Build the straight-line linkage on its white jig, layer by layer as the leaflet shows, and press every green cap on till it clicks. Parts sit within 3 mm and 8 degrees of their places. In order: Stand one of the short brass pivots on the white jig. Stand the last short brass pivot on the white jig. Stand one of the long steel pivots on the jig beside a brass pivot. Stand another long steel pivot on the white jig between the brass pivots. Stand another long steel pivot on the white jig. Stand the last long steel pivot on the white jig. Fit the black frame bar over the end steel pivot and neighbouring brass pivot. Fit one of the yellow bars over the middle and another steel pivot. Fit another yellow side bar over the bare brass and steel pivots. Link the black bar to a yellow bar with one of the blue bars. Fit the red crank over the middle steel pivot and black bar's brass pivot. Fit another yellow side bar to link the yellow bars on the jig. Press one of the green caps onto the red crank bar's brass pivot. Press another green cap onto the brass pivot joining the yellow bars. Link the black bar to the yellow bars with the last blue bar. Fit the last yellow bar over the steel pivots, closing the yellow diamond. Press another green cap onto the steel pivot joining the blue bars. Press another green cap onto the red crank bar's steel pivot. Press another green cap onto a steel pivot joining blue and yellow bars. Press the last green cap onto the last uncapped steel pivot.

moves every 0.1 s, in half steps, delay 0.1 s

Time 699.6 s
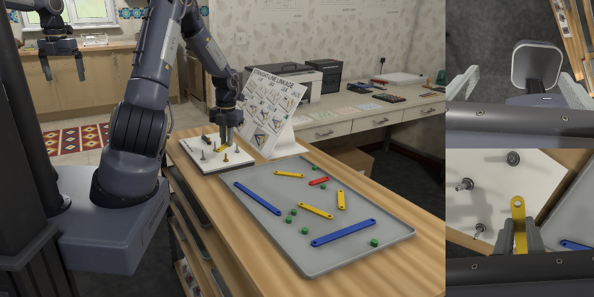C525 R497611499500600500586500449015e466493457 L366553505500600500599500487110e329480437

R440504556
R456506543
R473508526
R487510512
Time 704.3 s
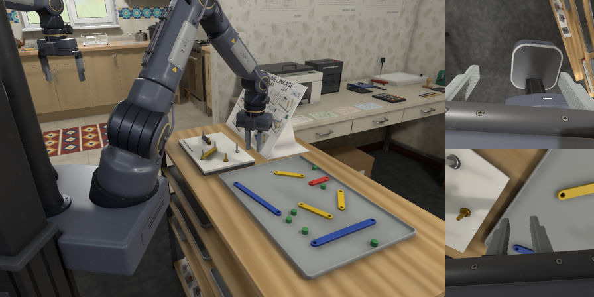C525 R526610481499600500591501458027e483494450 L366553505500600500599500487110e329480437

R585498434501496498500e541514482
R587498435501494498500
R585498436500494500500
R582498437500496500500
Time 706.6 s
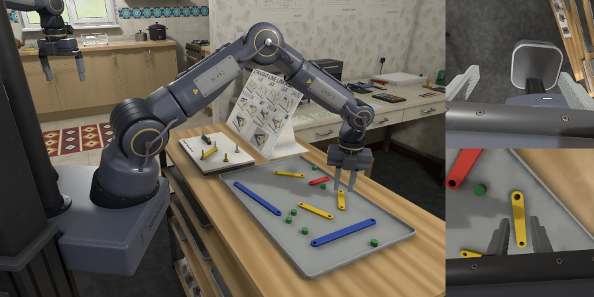C525 R586623439499600500596501471027e521520435 L366553505500600500599500487110e329480437

hold
hold
R498508499
R496518500
R496526500e504518512
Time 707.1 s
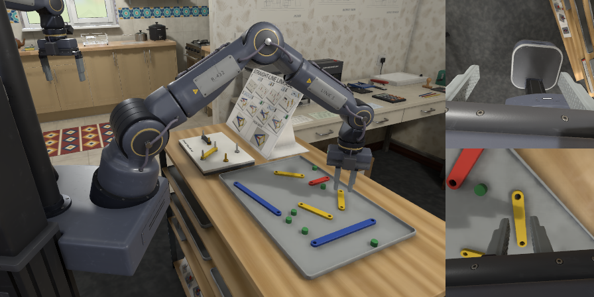C525 R586623439500600500596500471027e521520435 L366553504500600500599500487110e329480437

R498528499
R498522499
R498514499
R499506497
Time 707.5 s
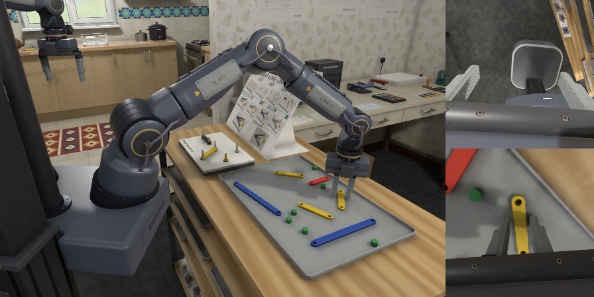C525 R586630439499600500596501471027e523525437 L366553505500600500599500487110e329480437

hold
hold
R496498499500500500473
hold
hold
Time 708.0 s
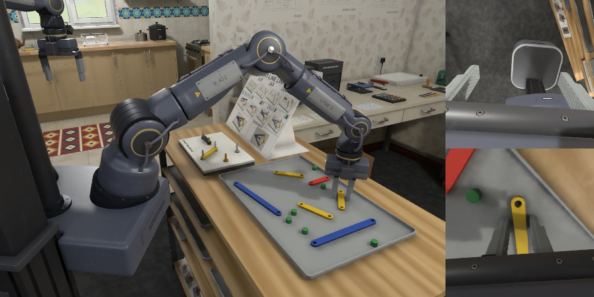C525 R586630439499600500596501471027e523525437 L366553505500600500599500487110e329480437

hold
hold
hold
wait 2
R498482499
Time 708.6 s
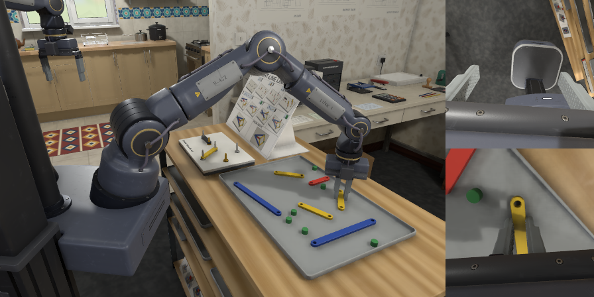C525 R585630439499600500596501471015e523525437 L366553505500600500599500487110e329480437

R497462501
R486436509501504498500
R470420523500506500500
R450428541500506500500
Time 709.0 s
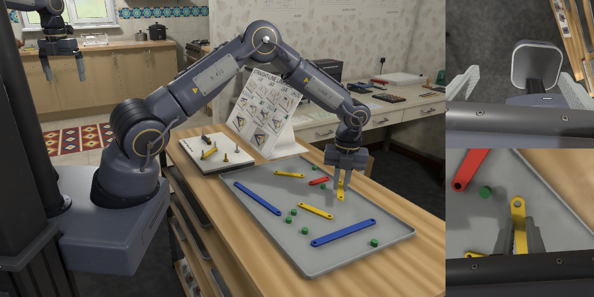C525 R584620441500600501595500469015e520519437 L366553504500600500599500487110e329480437

R431450557500506500500
R421472566499506502500
R418486569499506502500
R414494572500506500500
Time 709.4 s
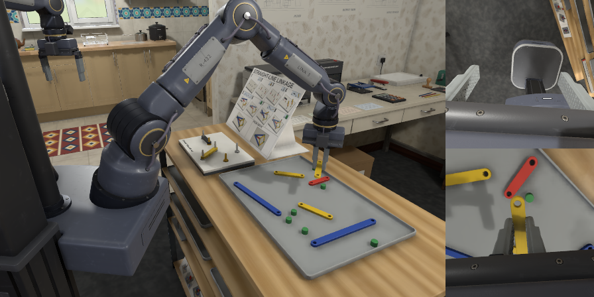C525 R569611454500600500594500465015e508506440 L366553505500600500599500487110e329480437

R415496570500508500500
R412498573499508502500e451478533
R412498573500506500500e450482534
R414498572500506500500e449486532
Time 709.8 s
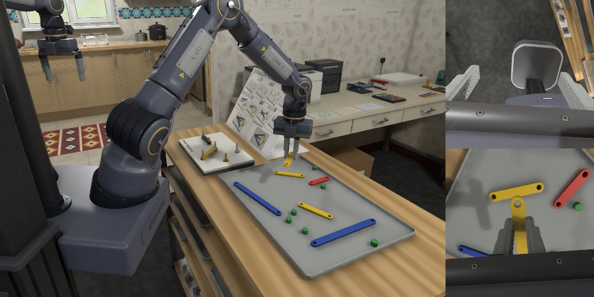C525 R550611470500600500592500460015e498500446 L366553505500600500599500487110e329480437

R415498570500506500500
R414498572499506502500
R412498571501506503500
R414498572502506501500
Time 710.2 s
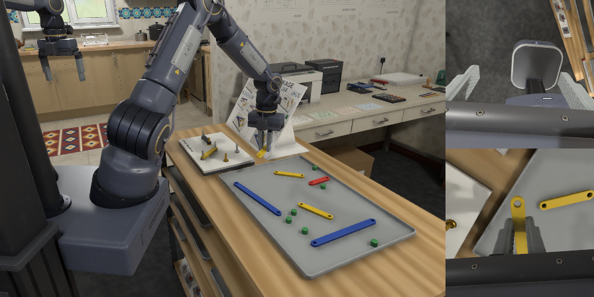C525 R531611485500600500590500456015e487498452 L366553505500600500599500487110e329480437

R417500571500506500500
R420502568500506500500
R431504557502506501500
R447506542502504501500
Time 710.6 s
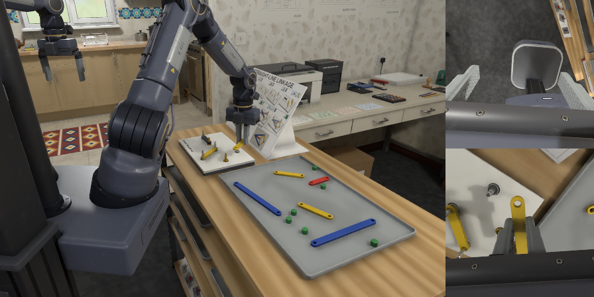C525 R511611502499600500587500451015e474498460 L366553505500600500599500487110e329480437

R469508525
R485510511500502500500
R494508504
hold
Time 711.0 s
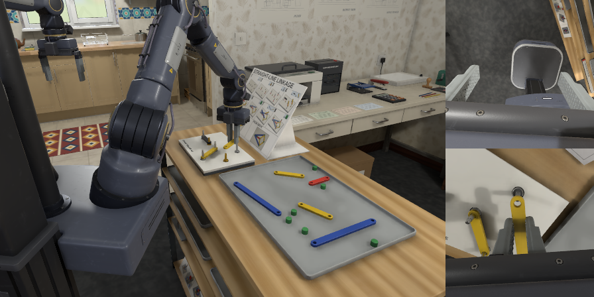C525 R507613505500600500586500450015e472499462 L366553505500600500599500487110e329480437

hold
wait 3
R501500496
hold
hold
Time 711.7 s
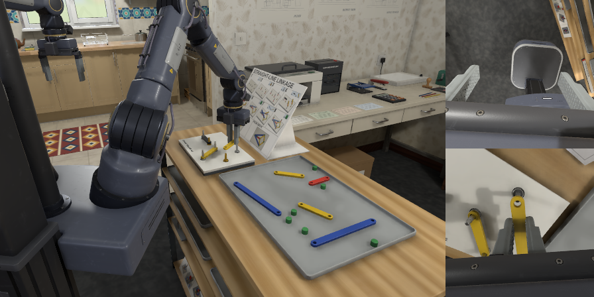C525 R507614505500600500586500450015e472500463 L366553505500600500599500487110e329480437

hold
R499504497
R499512497
R499520497
R499524497
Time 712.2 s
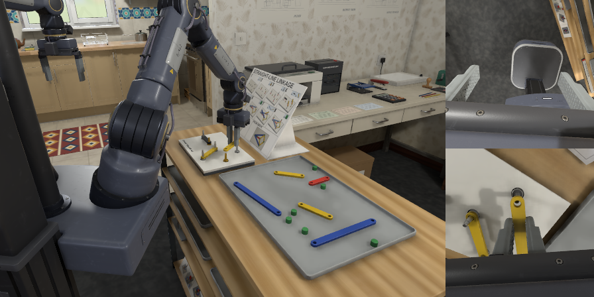C525 R507617505499600500586500450015e472501464 L366553505500600500599500487110e329480437

R499530497
R499534497e503522520
R500528500e500518517
R501518498
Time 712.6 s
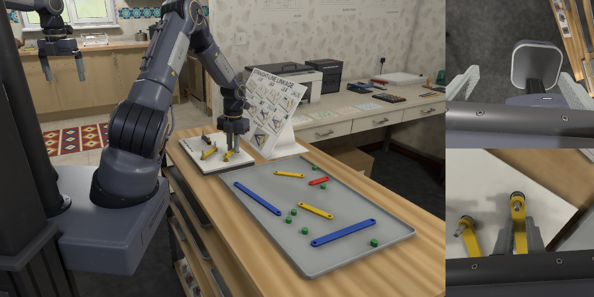C525 R507623505499600500586500450015e473504467 L366553505500600500599500487110e329480437

R501508498
R499502497
hold
hold
R499502497500500500510
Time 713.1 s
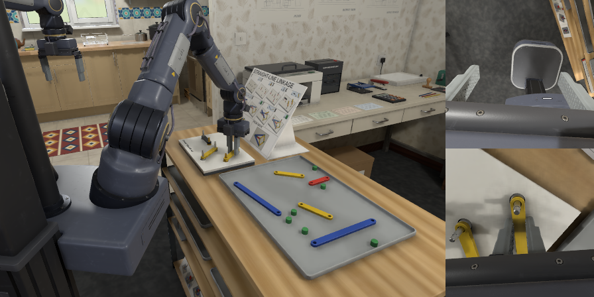C525 R507624505500600501586500450015e473505468 L366553505500600500599500487110e329480437

R499502497500500500508
hold
hold
hold
hold
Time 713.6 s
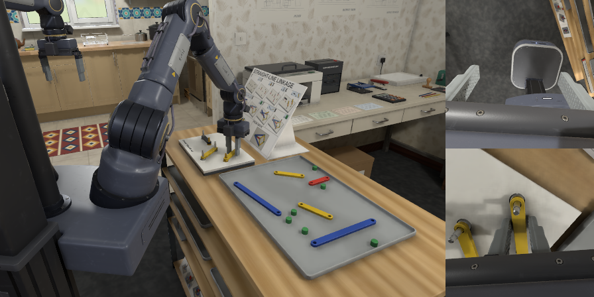C525 R507625505500600500586500450023e473506468 L366553505500600500599500487110e329480437

R499490497
R500476500
R501456498500500500504
R502440494500502500500
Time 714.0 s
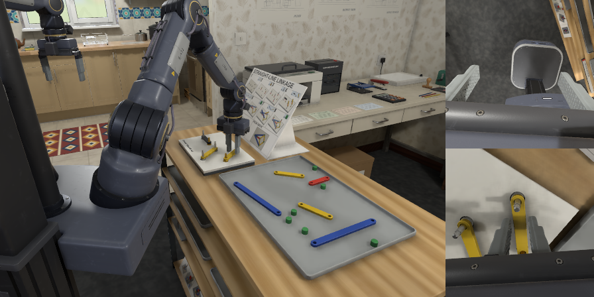C525 R507620505500600500586500450023e473503465 L366553505500600500599500487110e329480437

R509442476500506500500
R524458449500508500500
R538478425500510500500
R548488409500514500500
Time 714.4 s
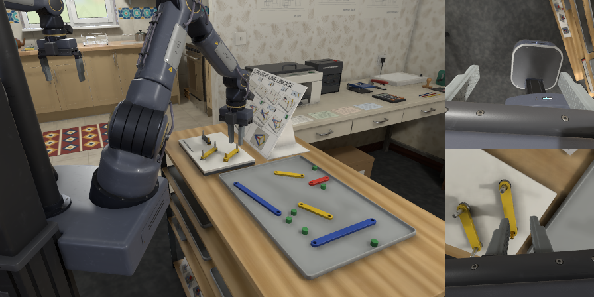C525 R512611496500600501583500445027e474495457 L366553505500600500599500487110e329480437

R550494404500516500500
R550498404498514499500
R549500401498514499500e528490466
R549500401500514500500e528492466
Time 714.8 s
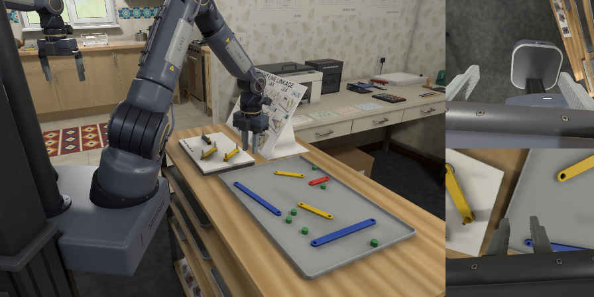C525 R523610475500600500577500436027e481492447 L366553505500600500599500487110e329480437

R548498403500514500500
R548498405500514500500
R550498404500514500500
R548498403498514499500
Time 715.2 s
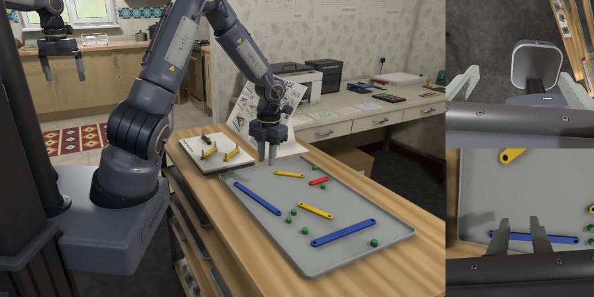C525 R533610457500600501570501429027e486490441 L366553505500600500599500487110e329480437

R548498403498514499500
R548498405500514500500
R549500405500516500500
R549498405500514500500
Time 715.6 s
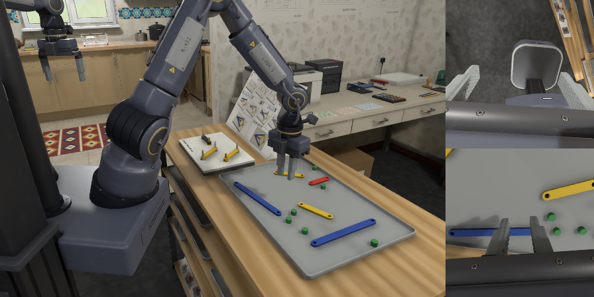C525 R545610435500600501562501422027e494491433 L366553505500600500599500487110e329480437

R548498405498514499500
R548498403498514499500
R548502403500514500500
R548508403500516500500
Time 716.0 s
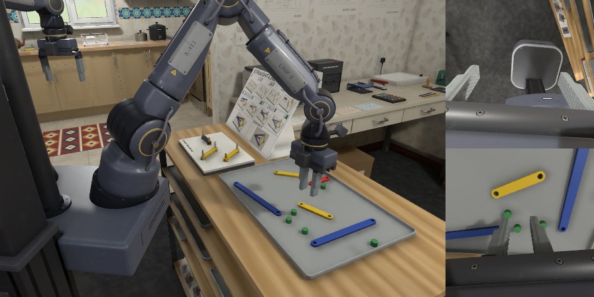C525 R556610415500600500553500415027e502495428 L366553505500600500599500487110e329480437

R541520415501514498500
R533538431501512498500
R523544451498510499500
R511538476498506499500e528534504
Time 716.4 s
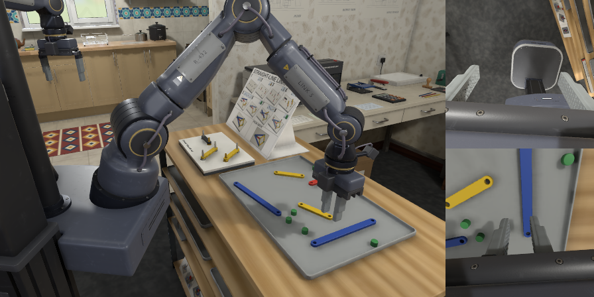C525 R565617398499600500544501410027e513503424 L366553504500600500599500487110e330480437

R503526493
R500516496501502498500
R497506497
hold
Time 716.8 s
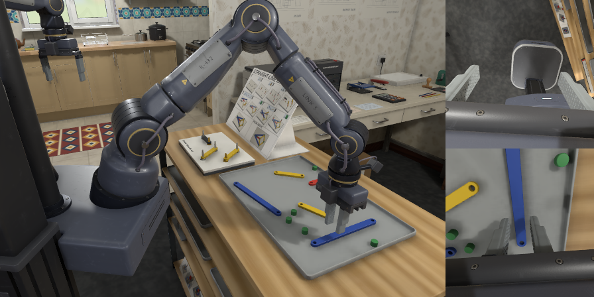C525 R566622396500600500542500409027e517509424 L366553505500600500599500487110e330480437

hold
hold
R498498499
hold
R497498501
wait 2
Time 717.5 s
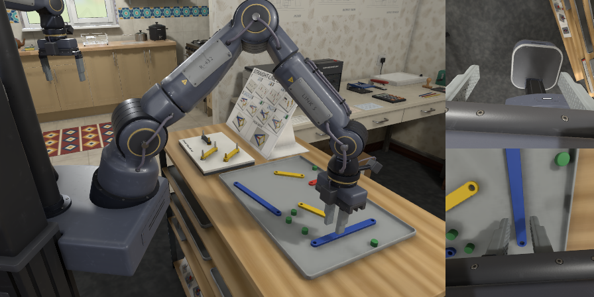C525 R566622397500600500542500409027e517509424 L366553504500600500599500487110e330480437

hold
R500508500
R500518500
R500526500
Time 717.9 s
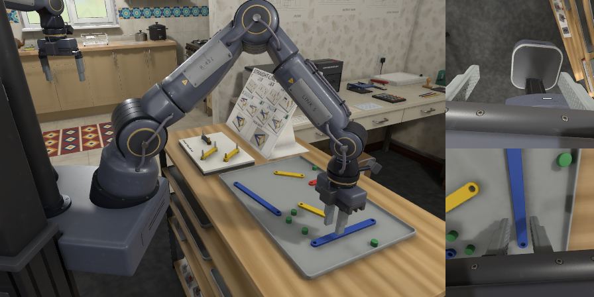C525 R566624397500600500542500409027e518509424 L366553504500600500599500487110e330480437

R498528499
R498524499
R498516499
hold
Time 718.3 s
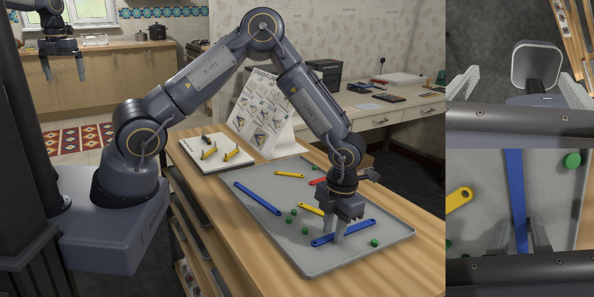C525 R566630397500600500542500409027e520513424 L366553505500600500599500487110e330480437

R496500499
R498498499500500500473
R498498499
hold
